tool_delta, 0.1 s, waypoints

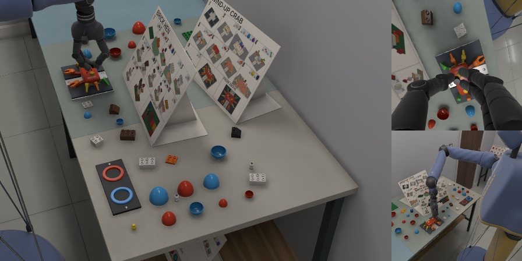R -357 1099 1618, 0 100 0, -100 0 5, 7, tips 0 -16 176, 15 12 177, -15 16 178. Base. Camera 1999, 1 66 75, 100 -1 0

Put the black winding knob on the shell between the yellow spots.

R486506508501500503497t500501500i500500500m500498499 B500500501
